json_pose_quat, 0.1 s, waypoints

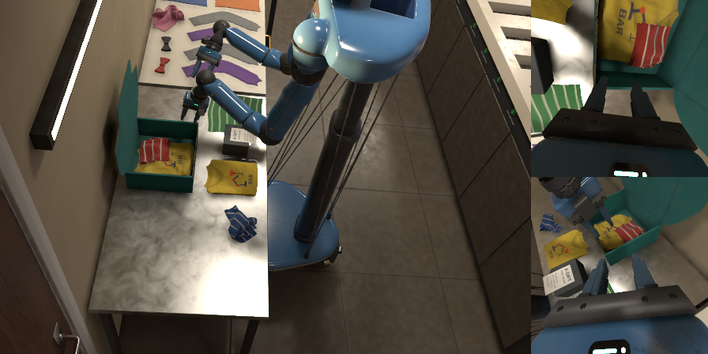R 516 -71 254, 16 79 -60, 99 -16 6, 43. L 501 101 182, 26 6 -96, 94 23 27, 43. Base. Camera 52 1448 1653, 4 -62 -79, -96 -23 13
{"right": {"position": [0.516, -0.071, 0.254], "rotation": [0.272, -0.671, -0.589, -0.358], "gripper": 0.043}, "left": {"position": [0.501, 0.101, 0.182], "rotation": [0.083, 0.611, 0.780, 0.107], "gripper": 0.043}, "base": [0.000, 0.000, 0.000]}

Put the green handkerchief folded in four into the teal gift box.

{"right": {"position": [0.504, -0.110, 0.237], "rotation": [0.221, -0.673, -0.642, -0.295]}, "left": {"position": [0.468, 0.069, 0.183], "rotation": [0.078, 0.612, 0.781, 0.097]}}
